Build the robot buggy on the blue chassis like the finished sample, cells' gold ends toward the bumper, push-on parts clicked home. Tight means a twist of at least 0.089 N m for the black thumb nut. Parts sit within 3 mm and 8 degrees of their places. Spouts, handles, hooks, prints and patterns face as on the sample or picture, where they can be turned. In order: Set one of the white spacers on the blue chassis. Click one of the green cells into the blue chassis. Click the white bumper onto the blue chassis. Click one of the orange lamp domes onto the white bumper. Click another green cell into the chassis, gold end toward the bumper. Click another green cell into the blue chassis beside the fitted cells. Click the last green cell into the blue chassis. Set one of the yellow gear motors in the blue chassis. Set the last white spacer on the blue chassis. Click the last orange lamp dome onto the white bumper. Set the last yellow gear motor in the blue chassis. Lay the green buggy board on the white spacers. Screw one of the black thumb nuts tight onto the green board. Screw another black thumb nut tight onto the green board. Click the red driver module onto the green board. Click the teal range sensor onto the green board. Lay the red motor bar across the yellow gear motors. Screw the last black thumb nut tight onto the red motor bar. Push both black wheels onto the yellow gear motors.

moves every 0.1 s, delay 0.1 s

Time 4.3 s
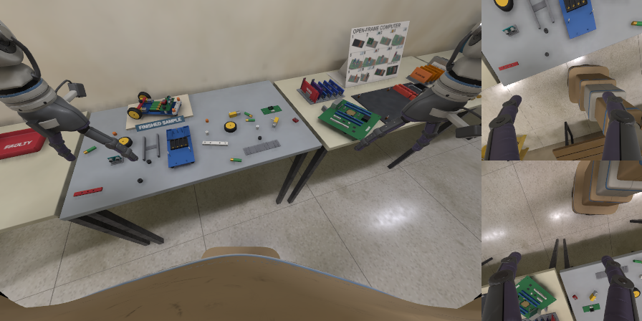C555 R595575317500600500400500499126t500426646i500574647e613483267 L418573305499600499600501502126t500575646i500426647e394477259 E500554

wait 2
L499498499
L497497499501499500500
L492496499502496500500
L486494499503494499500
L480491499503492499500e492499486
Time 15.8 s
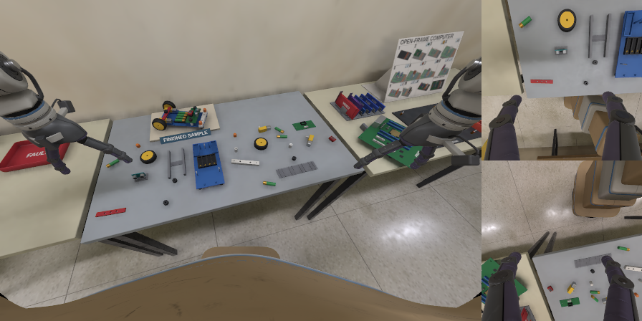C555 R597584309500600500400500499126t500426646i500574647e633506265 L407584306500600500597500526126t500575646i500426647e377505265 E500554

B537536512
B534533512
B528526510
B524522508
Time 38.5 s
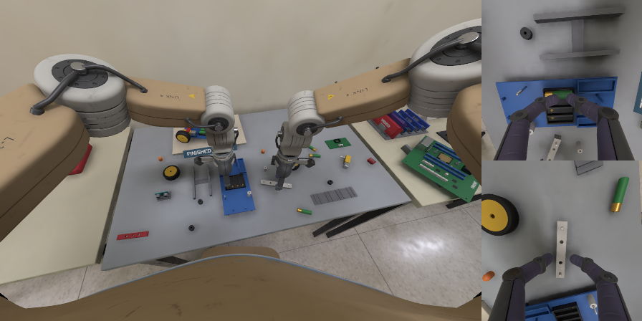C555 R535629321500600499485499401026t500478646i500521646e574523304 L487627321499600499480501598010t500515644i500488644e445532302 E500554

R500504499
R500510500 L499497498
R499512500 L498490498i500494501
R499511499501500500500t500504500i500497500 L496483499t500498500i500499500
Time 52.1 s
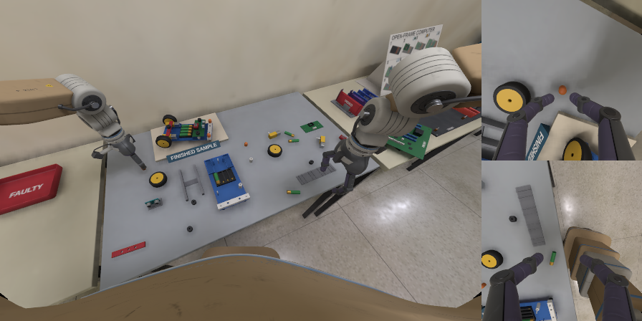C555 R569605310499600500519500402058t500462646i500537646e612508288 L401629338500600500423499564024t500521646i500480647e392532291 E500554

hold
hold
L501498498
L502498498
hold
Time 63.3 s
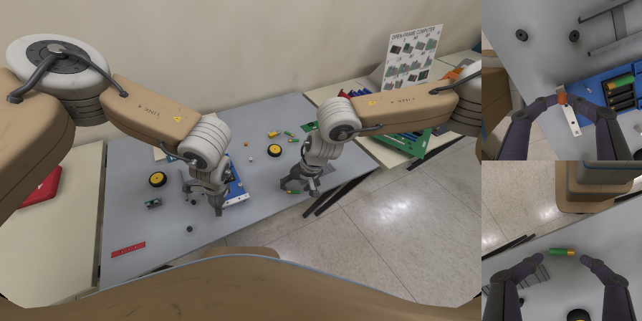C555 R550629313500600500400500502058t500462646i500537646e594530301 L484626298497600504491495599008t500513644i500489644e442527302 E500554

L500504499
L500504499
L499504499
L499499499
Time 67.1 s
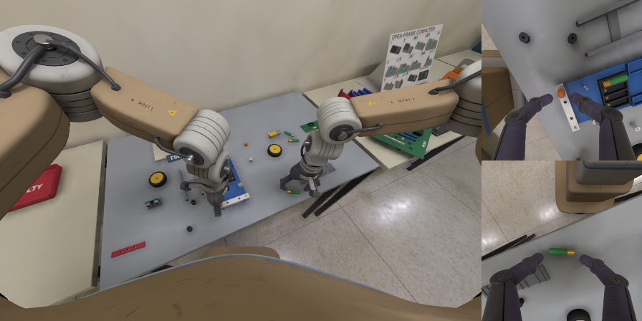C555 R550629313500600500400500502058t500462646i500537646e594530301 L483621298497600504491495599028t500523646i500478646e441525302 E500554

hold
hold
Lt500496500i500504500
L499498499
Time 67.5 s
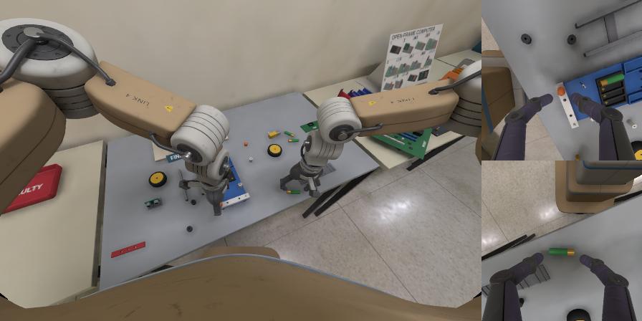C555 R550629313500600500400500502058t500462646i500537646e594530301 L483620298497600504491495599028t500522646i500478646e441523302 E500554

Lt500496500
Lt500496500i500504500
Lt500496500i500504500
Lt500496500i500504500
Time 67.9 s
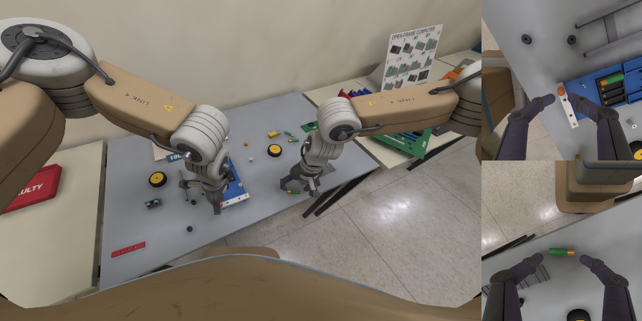C555 R550629313500600500400500502058t500462646i500537646e594530301 L483620298497600504491495599018t500517646i500483646e441523302 E500554

Lt500496500i500504500
Lt500496500i500504500
Lt500496500i500504500
Lt500496500i500504500
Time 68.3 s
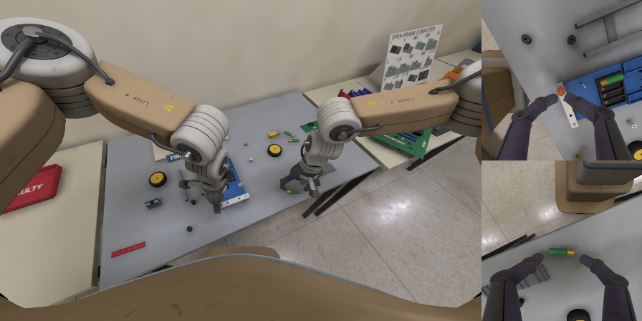C555 R550629313500600500400500502058t500462646i500537646e594530301 L483620298497600504491495599008t500512646i500487646e441523302 E500554

Lt500496500i500504500
Lt500496500i500504500
Lt500496500i500504500
Li500504500
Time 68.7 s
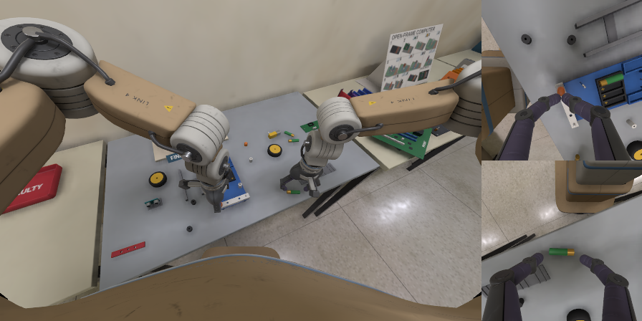C555 R550629313500600500400500502058t500462646i500537646e594530301 L483620298497600504491495599000t500507646i500492646e441523302 E500554

Lt500497499i500505498
Lt500487494i500520490
Lt500492496i500513494
Lt500497499i500504498
Lt500498499
Lt500498499
L500500499i500504498
L500502499
L499502499t500498499
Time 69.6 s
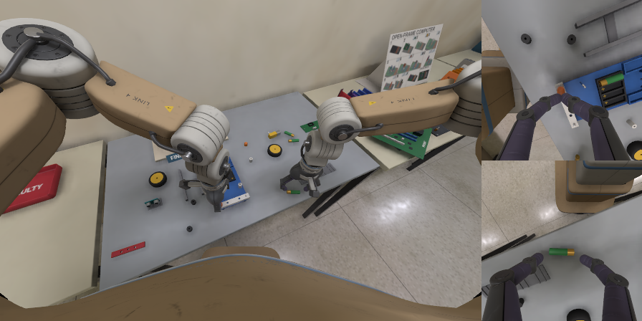C555 R550629313500600500400500502058t500462646i500537646e594530301 L484620298497600504491495599000t500506646i500493646e441523302 E500554

L499502499
L500503499
L500503499
L499503499
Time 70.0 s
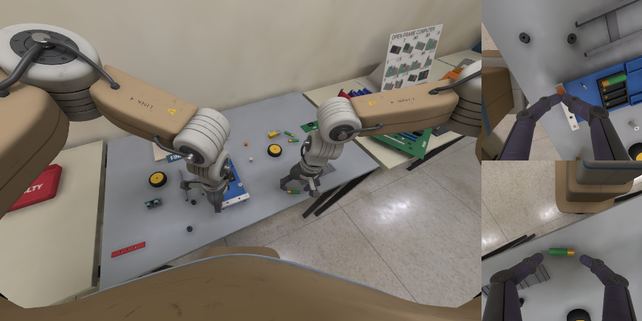C555 R550629313500600500400500502058t500462646i500537646e594530301 L484622298497600504491495599000t500506646i500493646e441525302 E500554

L499504499
L499504499
L499504499i500503499
L499506500t500493496i500510496
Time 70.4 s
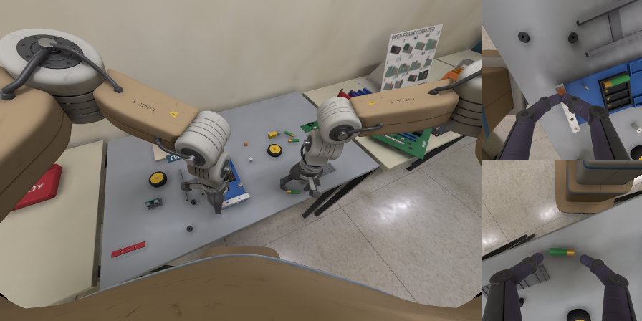C555 R550629313500600501400500502058t500462646i500537646e594530301 L484623298497600504491496599000t500507646i500494645e441526302 E500554

L499507500t500481489i500526485
L499509500t500471480i500538472
L499510501t500473483i500535476
L499512500t500477486i500531481
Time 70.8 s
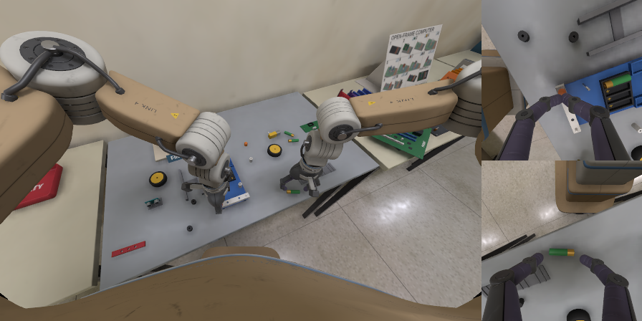C555 R550629314500600500400500502058t500462646i500537646e594531302 L484624298497600504491495599000t500506645i500496642e441527303 E500554

L498513500t500480490i500525488
Lt500484493i500518494
Lt500488495i500513497
Lt500492498i500507501
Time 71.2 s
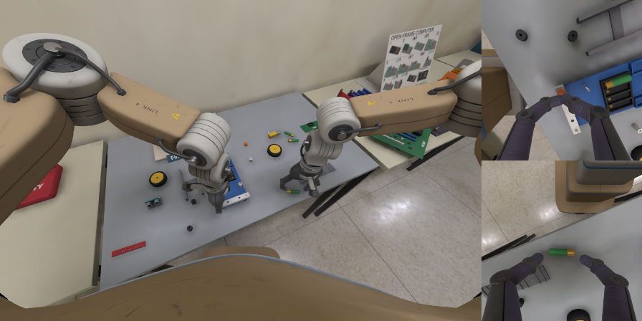C555 R550629314500600500400500502058t500462646i500537646e594531302 L484624299497600505491495599000t500506645i500497641e441527303 E500554

Lt500494498i500504502
hold
Lt500494498
hold
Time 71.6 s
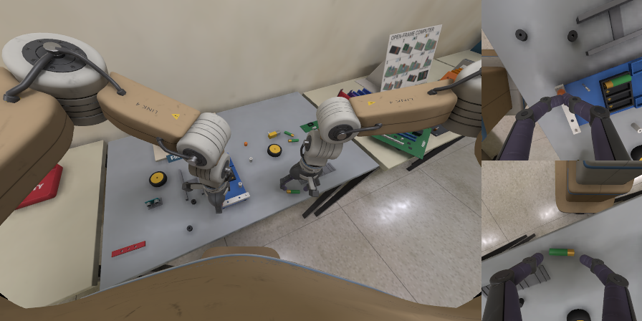C555 R550629314500600500400500502058t500462646i500537646e594531302 L484624299497600505491495599000t500507645i500497641e441527303 E500554

hold
hold
hold
hold
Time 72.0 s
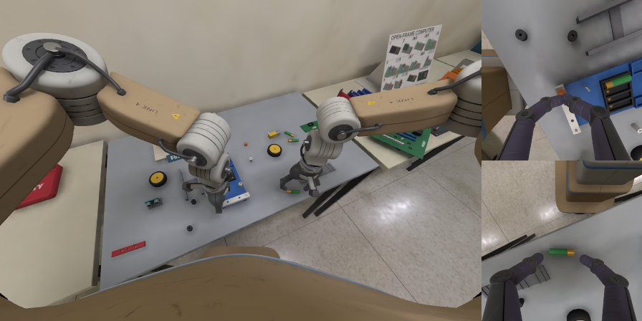C555 R550629314500600500400500502058t500462646i500537646e594531302 L484624299497600505491495599000t500507645i500497641e441527303 E500554

hold
hold
hold
hold
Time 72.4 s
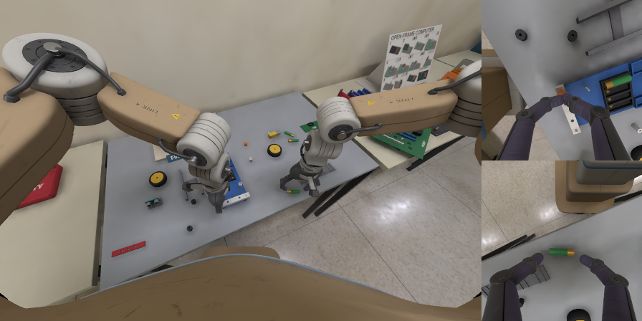C555 R550629314500600500400500502058t500462646i500537646e594531302 L484624299497600505491495599000t500507645i500497641e441527303 E500554

hold
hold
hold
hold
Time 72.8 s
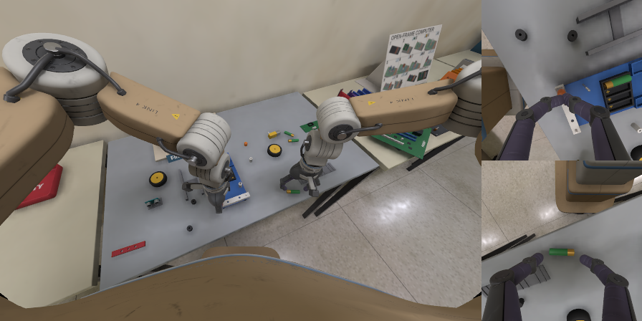C555 R550629314500600500400500502058t500462646i500537646e594531302 L484624299497600505491495599000t500507645i500497641e441527303 E500554

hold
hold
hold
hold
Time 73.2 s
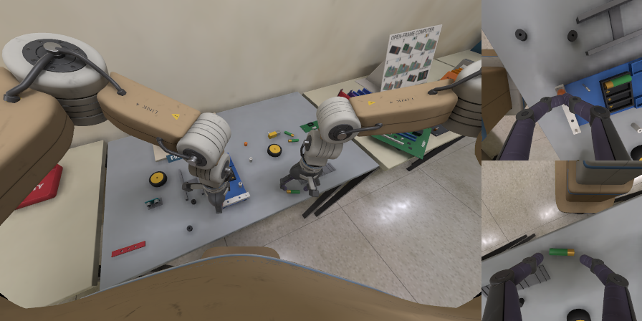C555 R550629314500600500400500502058t500462646i500537646e594531302 L484624299497600505491495599000t500507646i500497641e441527303 E500554

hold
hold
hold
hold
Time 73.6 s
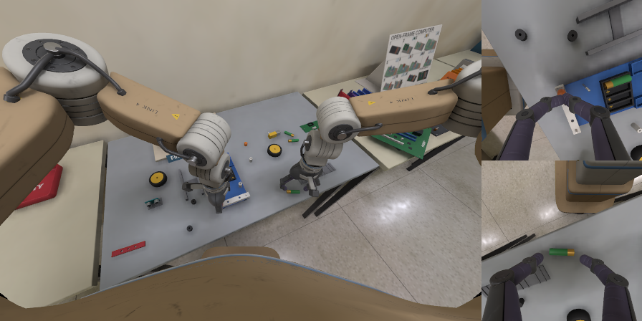C555 R550629314500600500400500502058t500462646i500537646e594531302 L484624299497600505491495599000t500507646i500497641e441527303 E500554

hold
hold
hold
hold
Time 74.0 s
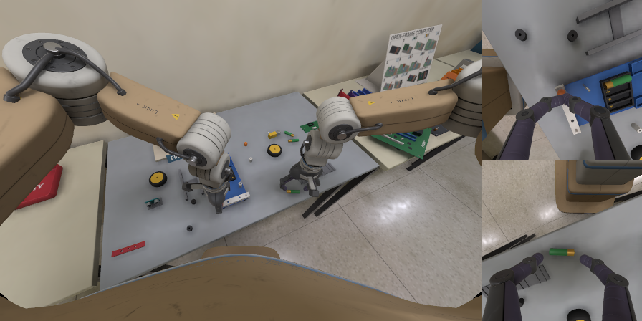C555 R550629314500600500400500502058t500462646i500537646e594531302 L484624299497600505491495599000t500507646i500498641e441527303 E500554

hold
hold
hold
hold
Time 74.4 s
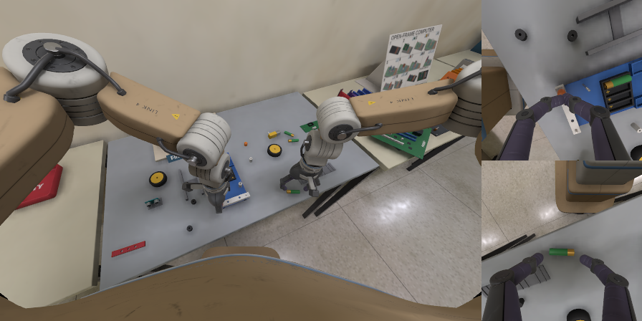C555 R550629314500600500400500502058t500462646i500537646e594531302 L484624299497600505491495599000t500507646i500498641e441527303 E500554

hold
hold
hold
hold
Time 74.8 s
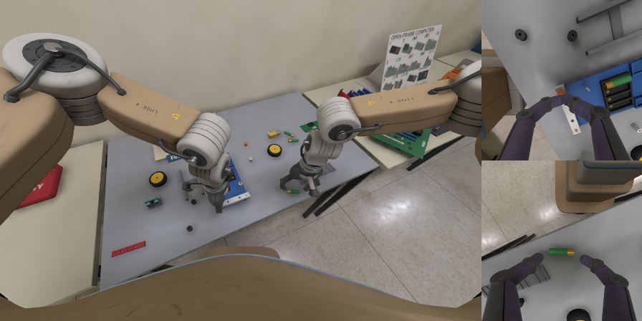C555 R550629314500600500400500502058t500462646i500537646e594530302 L484624299497600505491495599000t500507646i500498641e441527303 E500554

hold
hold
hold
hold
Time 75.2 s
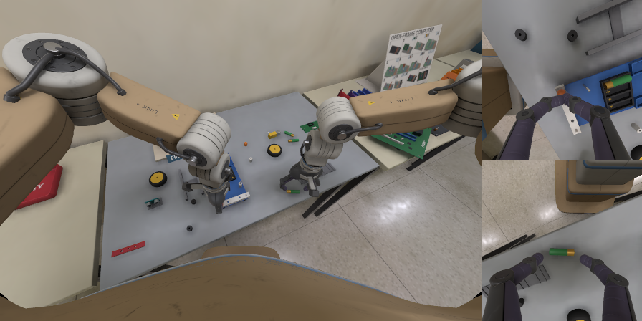C555 R550629314500600500400500502058t500462646i500537646e594530302 L484624299497600505491495599000t500507646i500498641e441527303 E500554

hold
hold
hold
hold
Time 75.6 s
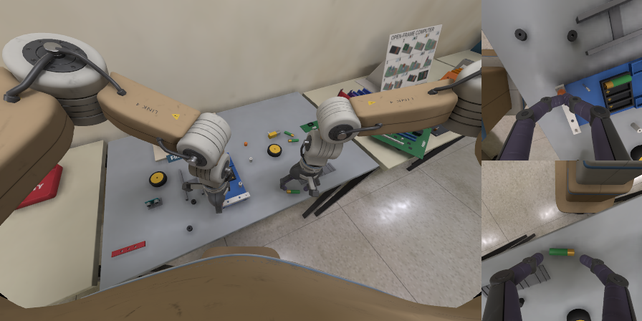C555 R550629314500600500400500502058t500462646i500537646e594530302 L484624299498600505491495599000t500507646i500498641e441527303 E500554

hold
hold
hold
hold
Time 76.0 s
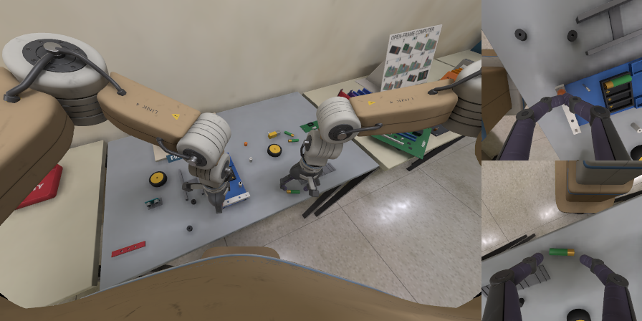C555 R550629314500600500400500502058t500462646i500537646e594530302 L484624299498600505491495599000t500507646i500498641e441527303 E500554

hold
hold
R499505500 L497504498
R499510500 L497497498t500495498i500501503
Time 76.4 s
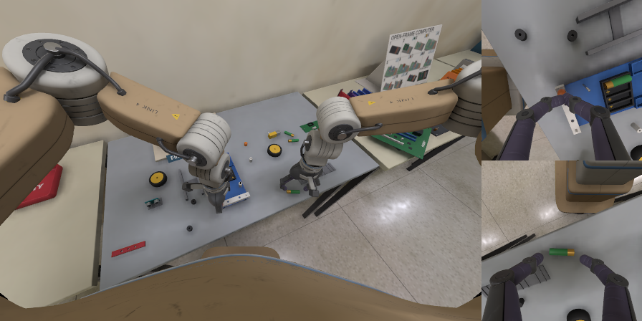C555 R550629314500600501400500502058t500462646i500537646e594530302 L484624299497600505491495599000t500508646i500498641e441527303 E500554

R499511499 L496489499t500499499i500496504
R499510498t500505500i500495500 L491481500t500506499i500489503
R500505498 L476476503t500513500i500483503
R500501498t500505500i500495500 L460476506499500500500t500512500
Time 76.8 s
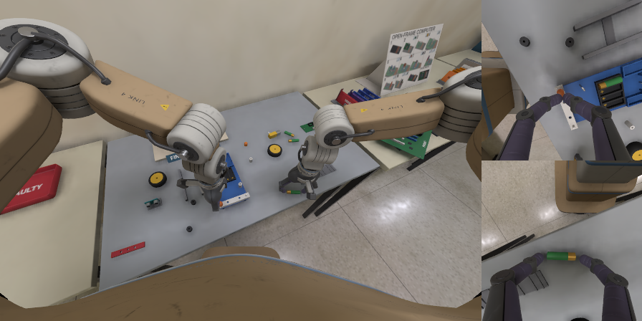C555 R550634313500600500400500502052t500466646i500534646e593534301 L479617299497600505491495599009t500514646i500489646e435521302 E500554

Rt500505500i500495500 L451480510498500499500e447483495
R498500499t500505500i500495500 L448485511i500496500e445487491
R499499499t500501500i500495500 L447488511499500500500e446491487
R500498499t500505499i500492499 L447488511498500500500e448492482
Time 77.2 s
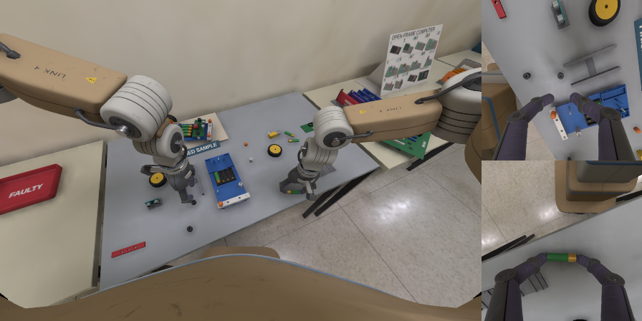C555 R550634313500600500400500502046t500469646i500531647e593534301 L460611303499600503491497600025t500522646i500480647e417516300 E500554

R500494499t500511497i500484496 L448488511e452493479
R500488499t500517495i500477493 L453490509499500500500
R501481499 L464491507499500500500
R501476499t500517496i500476493 L476494505
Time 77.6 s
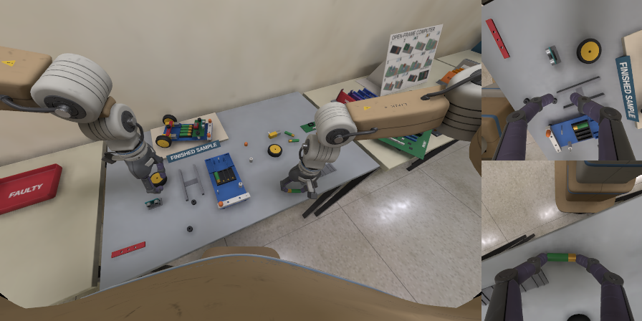C555 R551630313500600501400500502043t500470645i500530646e595531301 L437606308500600500491500600026t500522646i500479647e393513288 E500554

R500478499t500516496 L489496502
R500482499 L497498500
R500490499
hold
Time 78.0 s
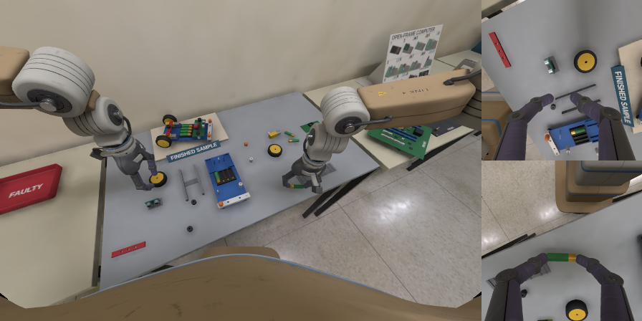C555 R550622313500600501400500502043t500470646i500530646e595527301 L433605308500600500491500600026t500522646i500479647e391513287 E500554

R501499499
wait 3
L501499499
R501500499 L502499499
hold
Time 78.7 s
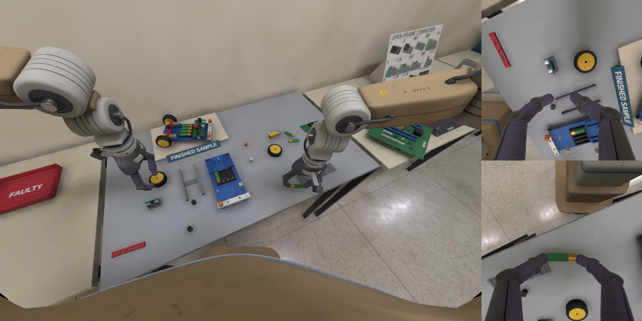C555 R550622313500600500400500502043t500470646i500530646e595527301 L434605308500600500491500600026t500522646i500479647e391513287 E500554

hold
hold
B501500504
B503501515
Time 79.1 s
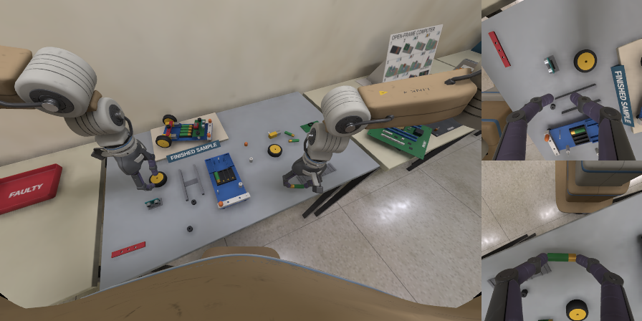C555 R550623313500600500400500502043t500470646i500530646e596527301 L434605308500600500491500600026t500522646i500479647e391513287 E500554

B505501531
B508502545
B510503557
B511503564
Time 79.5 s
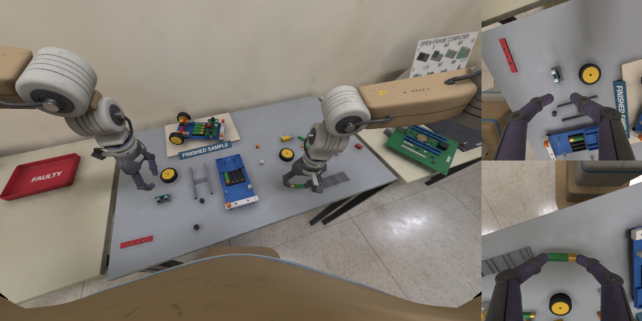C555 R550623313500600500400500502043t500470646i500530646e597527298 L434605309500600500491500600026t500522646i500479647e392513289 E500554

B512503567
B512503566
B510503558
B508503548
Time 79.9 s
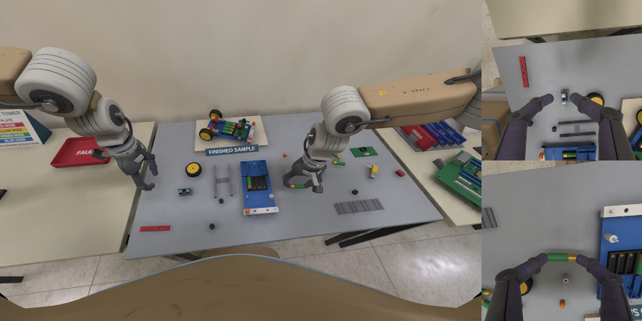C555 R551623313500600500400500502043t500470646i500530646e597527298 L434605308500600500491500600026t500522646i500479647e393513288 E500554

R501498498 B506502536
B503501519
hold
hold
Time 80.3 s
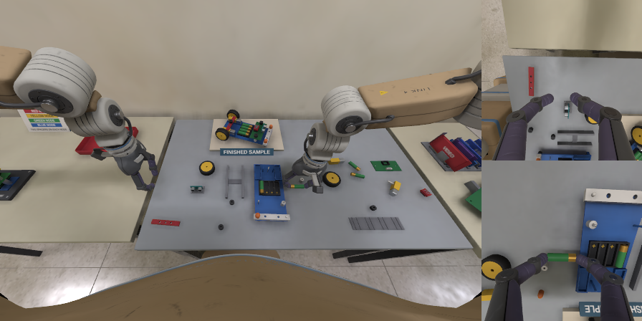C555 R551622313500600500400500502043t500470646i500530646e596527300 L434605308500600500491500600026t500522646i500479647e391513287 E500554

hold
hold
hold
R494498499500495500500
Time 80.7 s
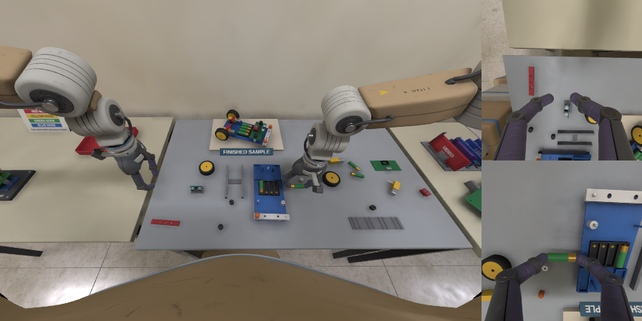C555 R551623313500600500400500502043t500470646i500530646e596527301 L434605308500600500491500600026t500522646i500479647e391513287 E500554

R489498500500489500500
R486497500500481500500
R485497500500473500500
R484497500500468500500
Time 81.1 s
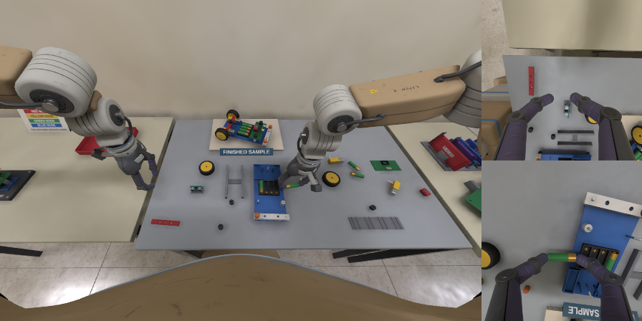C555 R546622313500600500402500480043t500470646i500530646e592526302 L434605308500600500491500600026t500522646i500479647e391513287 E500554

R484498501500466500500
R484498501500465501500
R484497500500466501500e482493502
R484497500500467500500e479491502
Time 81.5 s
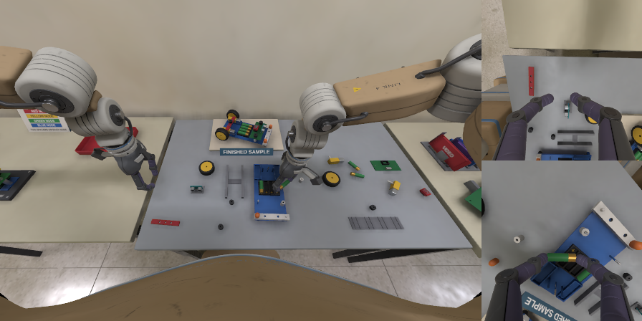C555 R537621314500600500430499429043t500470646i500530646e582524303 L434605308500600500491500600026t500522646i500479647e391513287 E500554

R484498500500466500500
R484499500500466501500
R484499500500467501500
R485501501500470501500
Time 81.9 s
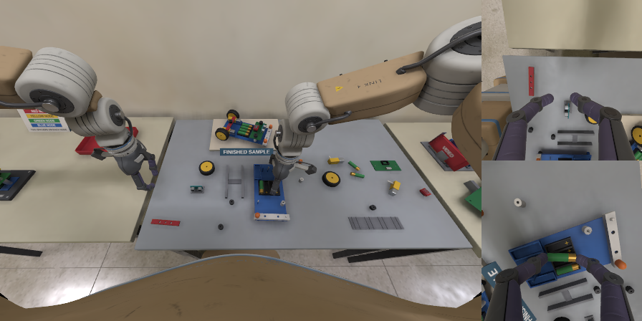C555 R530621315499600499474499404043t500470646i500530646e574522304 L434605308500600500491500600026t500522646i500479647e391513287 E500554

R486503500500476501500
R490507500501486500500
R494510500501495500500
R498506499
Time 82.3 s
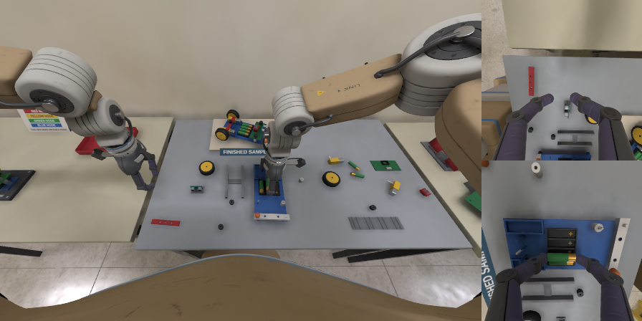C555 R525625315500600499497499400043t500470646i500530646e569523304 L434605308500600500491500600026t500522646i500479647e391513287 E500554

hold
R501499498
hold
R501499499
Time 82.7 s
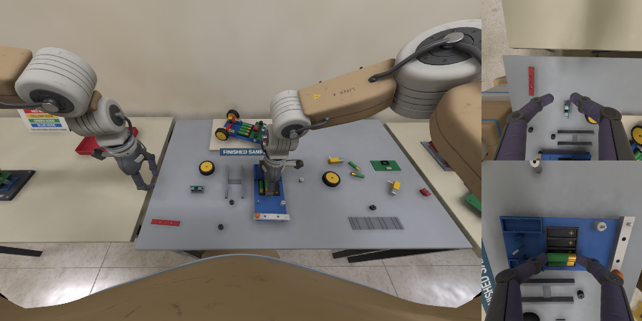C555 R525625315499600499497499400043t500470646i500530646e568524304 L434605308500600500491500600026t500522646i500479647e391513287 E500554

R501500499500499500500
R502502499500498500500
R502503499
R501503499
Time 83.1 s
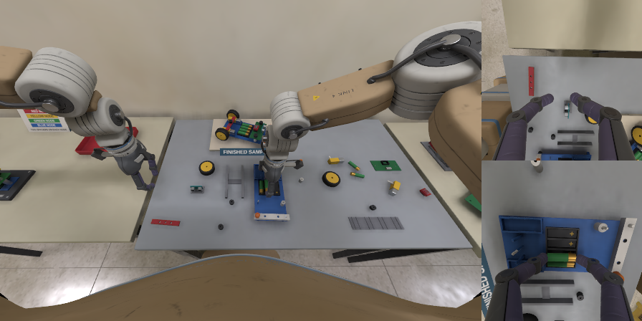C555 R525627315500600499499499400043t500470646i500530646e568525304 L434605308500600500491500600026t500522646i500479647e391513287 E500554

R500503499
R501503499
R501503499
R501498499
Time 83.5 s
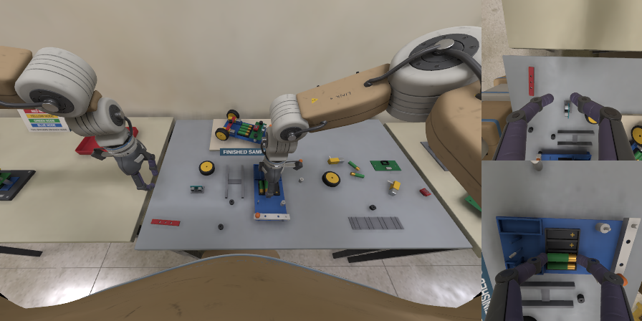C555 R525628315499600499499499400043t500470646i500530646e568526304 L434605308500600500491500600026t500522646i500479647e391513287 E500554

hold
hold
hold
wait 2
Rt500510498i500484496
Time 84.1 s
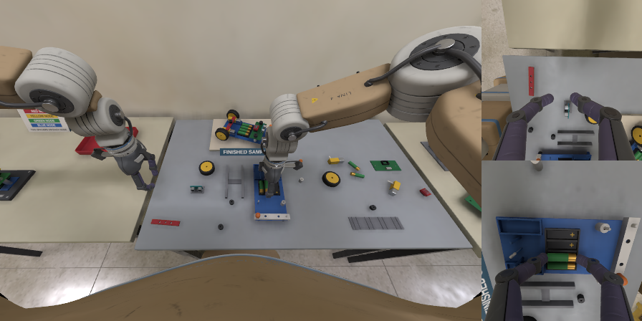C555 R525628315499600499499499400045t500469646i500530647e568526304 L434605308500600500491500600026t500522646i500479647e391513287 E500554

Rt500502499i500496499
Rt500499500i500501500
Rt500497500i500504500
Rt500497500i500504500
hold
hold
Rt500499500
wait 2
R500498499t500499500
R500497499
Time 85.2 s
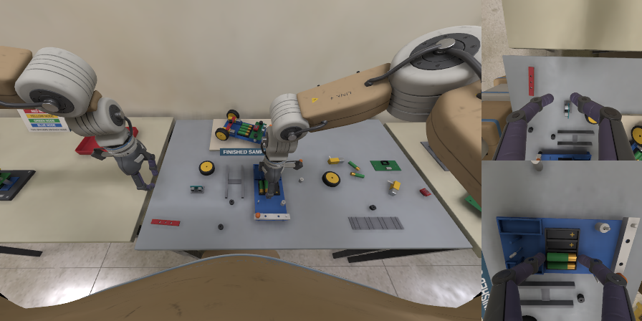C555 R525627315499600499499499400052t500465646i500534647e568525304 L434605308500600500491500600026t500522646i500479647e391513287 E500554

R501495499
R502493498
R501491498
R501490499
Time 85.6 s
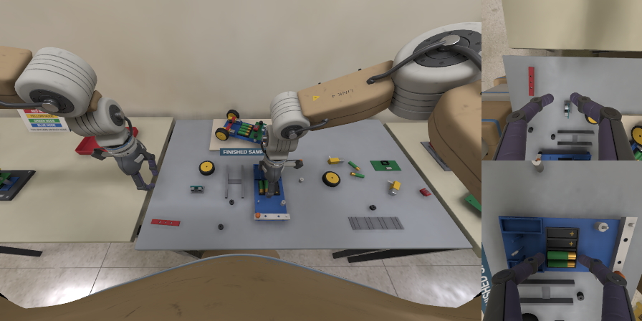C555 R525626315499600499499499400053t500465646i500534647e568524304 L434605308500600500491500600026t500522646i500479647e391513287 E500554

R501491499
hold
R501498499
Rt500502500i500498500
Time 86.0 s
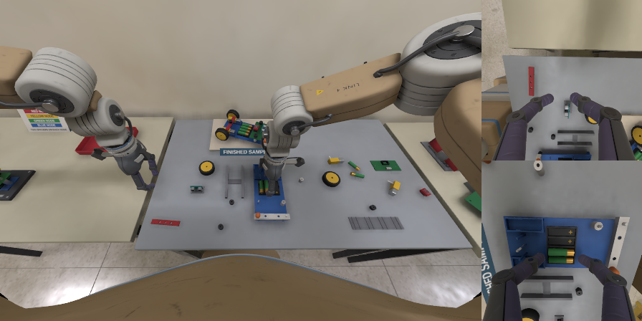C555 R525623315499600499499499400053t500465646i500534647e569522304 L434605308500600500491500600026t500522646i500479647e391513287 E500554

R501498499t500512500i500488500
hold
Rt500511500i500489500
Rt500503500i500494499
Ri500499500
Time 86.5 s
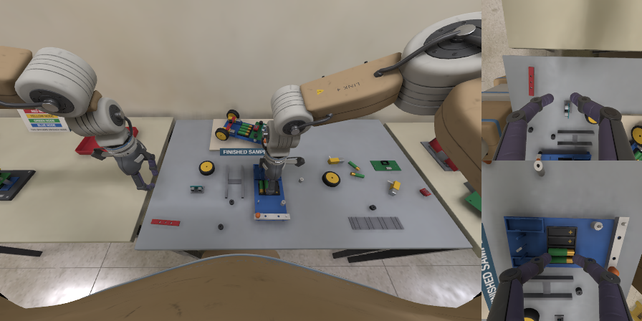C555 R525623315499600499499499400031t500476646i500524647e569522304 L434605308500600500491500600026t500522646i500479647e391513287 E500554

Rt500504499i500494498
Rt500501500i500500501
Rt500504499i500494499
Rt500499501i500501501
hold
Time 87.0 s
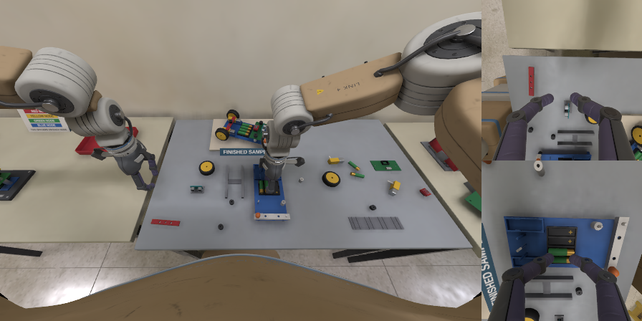C555 R525623315499600499499499400022t500480645i500518646e569522304 L434605308500600500491500600026t500522646i500479647e391513287 E500554

Rt500499501
R501500499
R501501499i500501500
R501503499
R501504499
R501504499
